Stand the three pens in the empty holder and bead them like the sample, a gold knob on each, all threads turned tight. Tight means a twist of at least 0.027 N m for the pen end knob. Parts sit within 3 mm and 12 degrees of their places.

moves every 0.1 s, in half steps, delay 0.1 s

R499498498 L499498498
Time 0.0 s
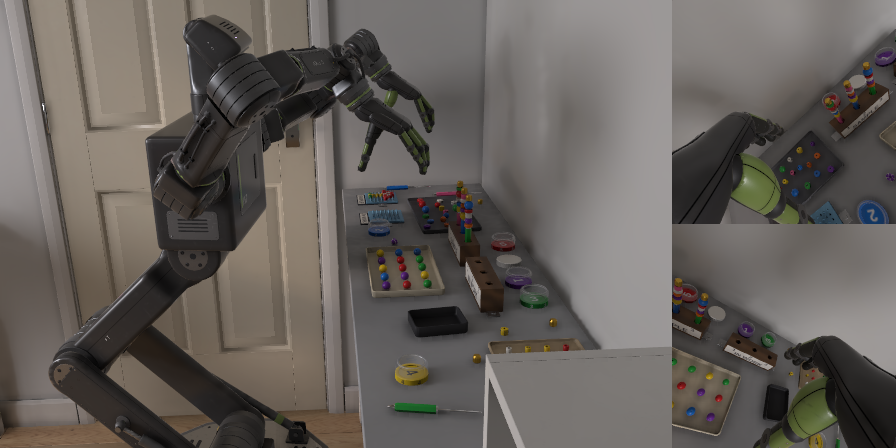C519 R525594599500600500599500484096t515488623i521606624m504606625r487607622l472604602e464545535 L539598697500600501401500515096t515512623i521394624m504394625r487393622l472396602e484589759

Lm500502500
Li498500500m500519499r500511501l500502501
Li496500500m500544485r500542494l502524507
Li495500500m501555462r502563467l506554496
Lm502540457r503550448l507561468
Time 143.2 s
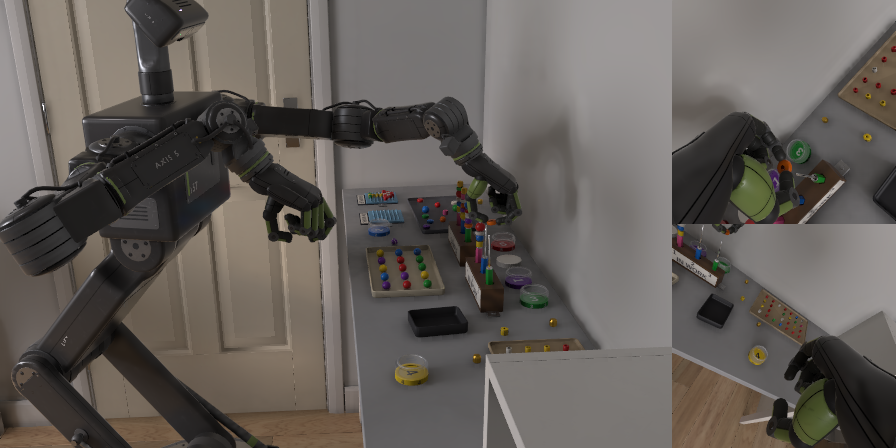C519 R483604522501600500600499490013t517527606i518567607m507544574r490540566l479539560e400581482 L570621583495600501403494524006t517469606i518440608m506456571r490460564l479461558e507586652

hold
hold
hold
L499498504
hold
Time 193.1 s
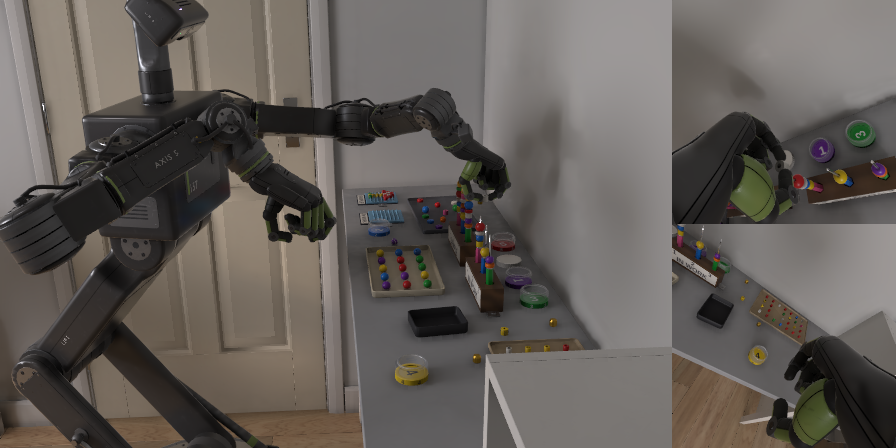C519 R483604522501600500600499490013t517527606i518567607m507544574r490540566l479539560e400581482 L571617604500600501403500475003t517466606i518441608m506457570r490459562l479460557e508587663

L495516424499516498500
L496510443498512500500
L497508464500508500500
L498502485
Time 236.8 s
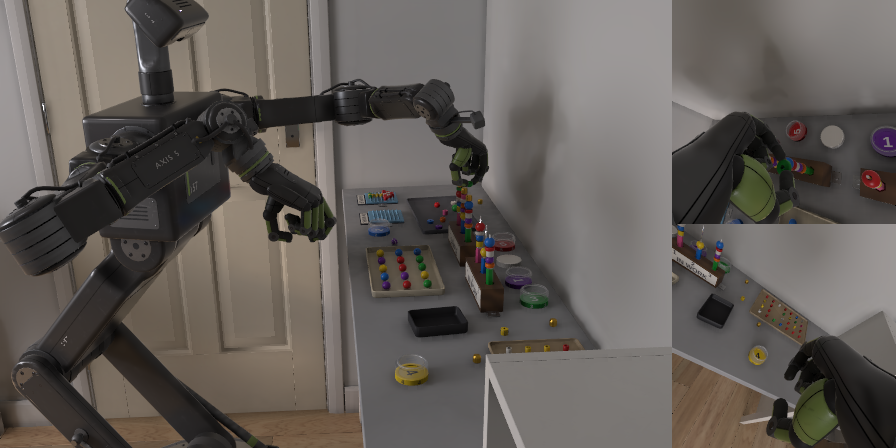C519 R483604522501600500600499490013t517527606i518567607m507544574r490540566l479539560e400582482 L567617629496600500421497438005t518468607i518440608m507456571r490460564l479461558e507580681

L512522421498516500500
L509516442500510500500
L506510462500506500500
L502502484498504500500
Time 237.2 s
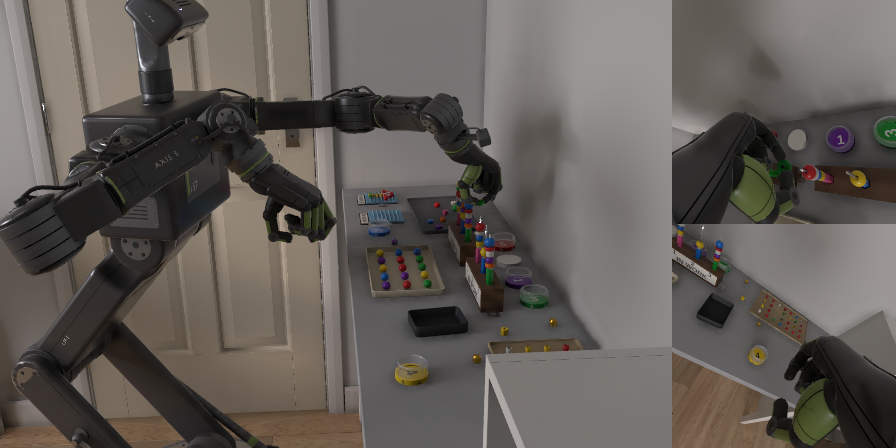C519 R483604522501600500600500490013t517527606i518567607m507544574r490540566l479539560e400581482 L570621613495600500416496447005t518468607i518440608m507456571r490460564l479461558e508581665

hold
hold
L497498503
L497500503
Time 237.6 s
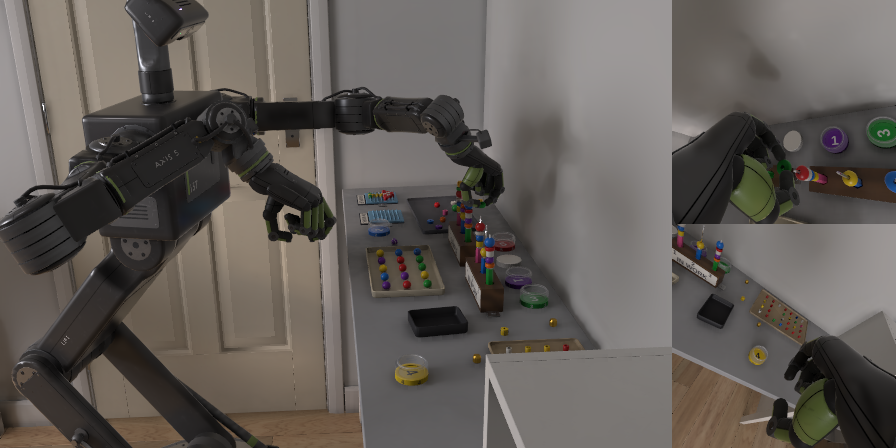C519 R483604523501600500600499490013t517527606i518567607m507544574r490540566l479539560e400581482 L570621612495600499415496448005t518468607i518440608m507456571r490460564l479461558e508581663

L499506504494500509500
L499512504488500515500
L500514502491500512500
L498512501
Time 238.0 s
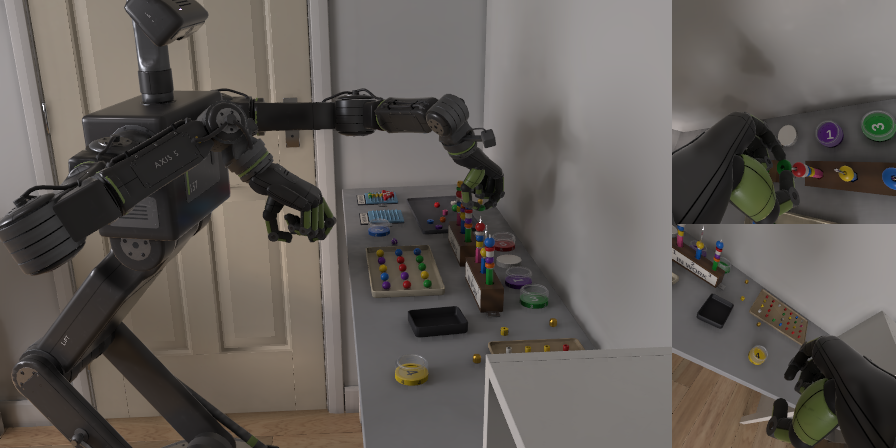C519 R483604522501600500600499490013t517527606i518567607m507544574r490540566l479539560e400581482 L570623611488599494415487448005t518468607i518440608m507456571r490460564l479461558e508582664

L498510501
L499508504
L499506506
L498506508
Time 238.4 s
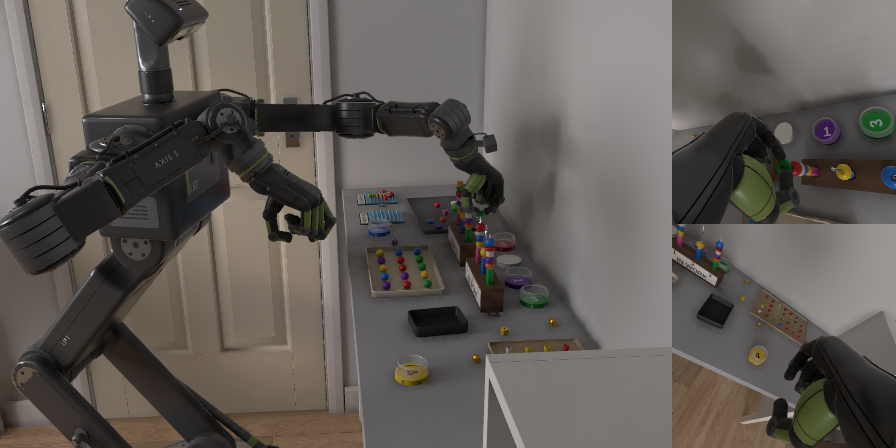C519 R483604522501600500600499490013t517527606i518567607m507544574r490540566l479539560e400581482 L570626611487599494415486449005t518468607i518440608m507456571r490460564l479461558e508584664

L499506506
L499506504
L498510501
L498514501
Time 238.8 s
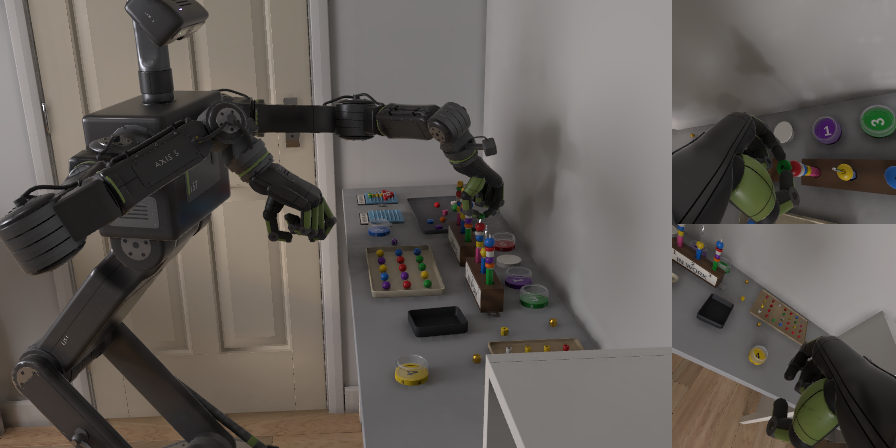C519 R483604522501600500600499490013t517527606i518567607m507544574r490540566l479539560e400581482 L570628612487599494415486448005t518468607i518440608m507456571r490460564l479461558e508585664

L498510501
hold
hold
hold
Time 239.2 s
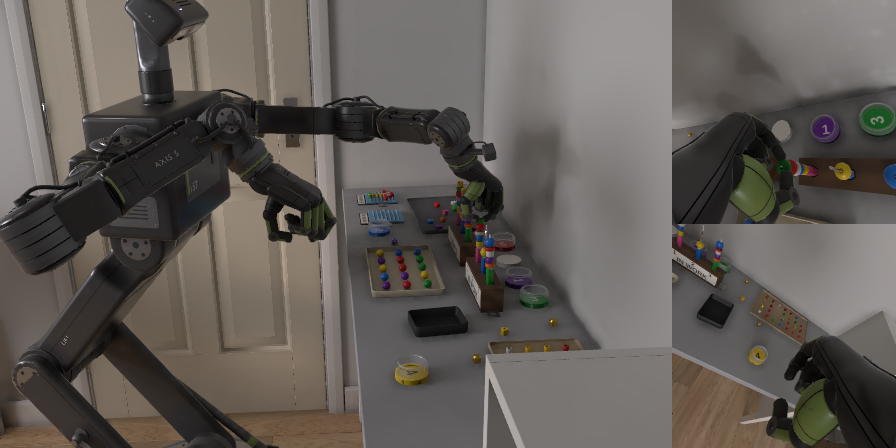C519 R483604522501600500600499490013t517527606i518567607m507544574r490540566l479539560e400581482 L570630612487599494415486449005t518468607i518440608m507456571r490460564l479461558e508586664

hold
L499498504
L499498506
hold
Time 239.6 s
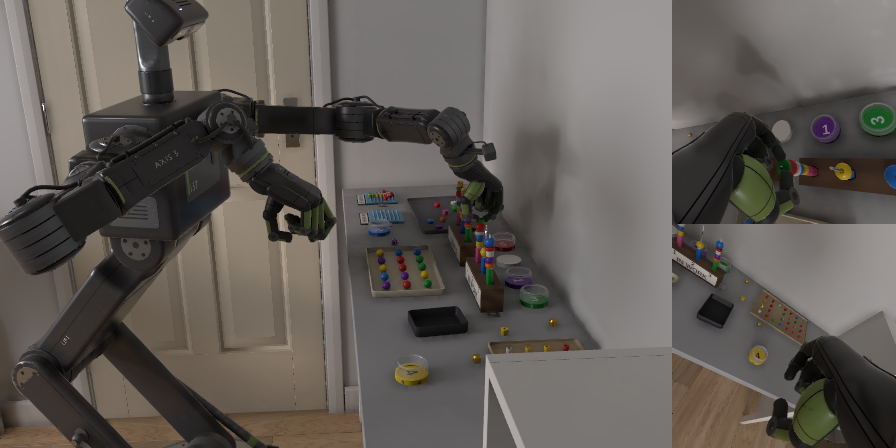C519 R483604522501600500600499490013t517527606i518567607m507544574r490540566l479539560e400581482 L570630612487599494415486448005t518468607i518440608m507456571r490460564l479461558e508586664

hold
hold
Lt500500499i500501500
Lt500501500i500499500
Lt500504501i500497500
